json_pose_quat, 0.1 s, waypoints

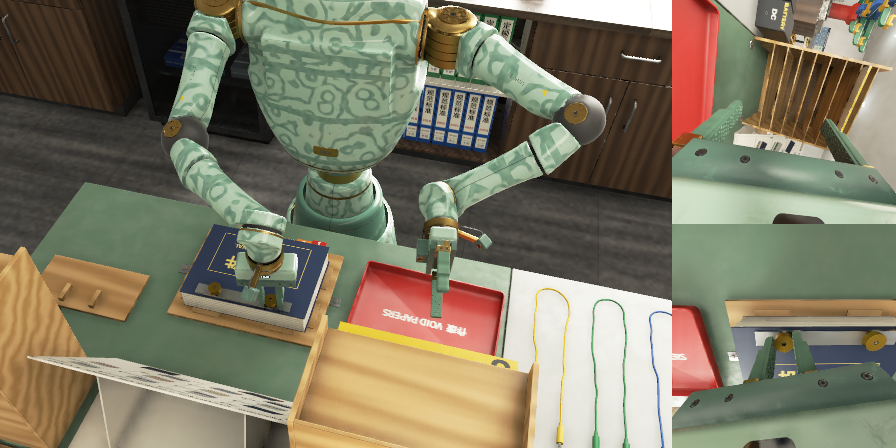R 552 -19 80, -1 0 -100, 19 -98 0, 24. L 545 303 170, 97 11 -21, 21 1 98, 110. Base. Camera 1249 269 1147, -65 -14 -75, -22 98 0
{"right": {"position": [0.552, -0.019, 0.080], "rotation": [0.001, 0.996, 0.094, -0.004], "gripper": 0.024}, "left": {"position": [0.545, 0.303, 0.170], "rotation": [0.414, 0.524, 0.576, 0.472], "gripper": 0.110}, "base": [0.000, 0.000, 0.000]}

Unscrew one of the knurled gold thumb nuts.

{"right": {"position": [0.551, -0.019, 0.080], "rotation": [-0.002, 0.939, 0.344, -0.006], "gripper": 0.000}, "left": {"rotation": [0.414, 0.524, 0.576, 0.471]}}
